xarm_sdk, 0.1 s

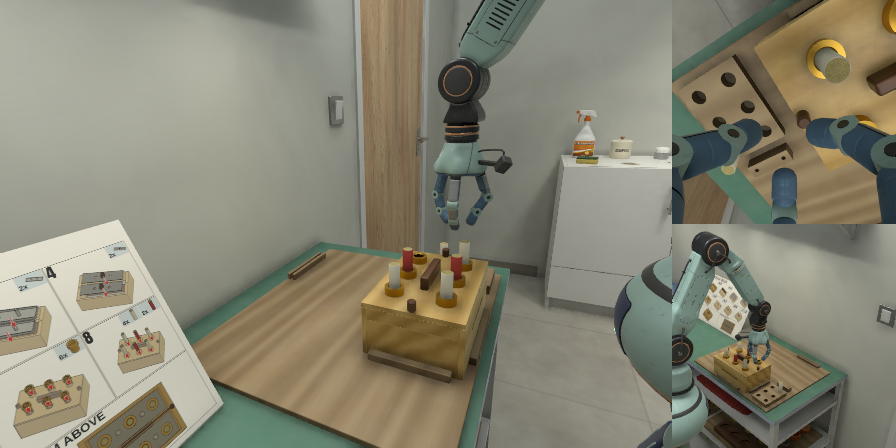R 368 53 181, 0 0 -100, 69 73 0, 34, tips 0 -25 147, 22 13 147, -21 13 147. Base. Camera 42 701 399, 68 -66 -30, -71 -71 -5
arm.set_servo_cartesian([367.9, 52.6, 180.9, -179.9, 0.1, 136.6])
arm.set_gripper_position(203)
arm.move_thumb(0.0, -24.9, 146.7)
arm.move_index(21.8, 12.6, 146.8)
arm.move_middle(-21.4, 12.7, 146.6)
base.move(0.0, 0.0, 0.0)

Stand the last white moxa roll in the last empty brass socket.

arm.set_servo_cartesian([401.8, 12.6, 166.9, -179.8, 0.3, 136.5])
arm.set_gripper_position(208)
arm.move_thumb(0.0, -24.8, 146.7)
arm.move_index(22.7, 12.4, 147.2)
arm.move_middle(-21.7, 13.0, 146.8)
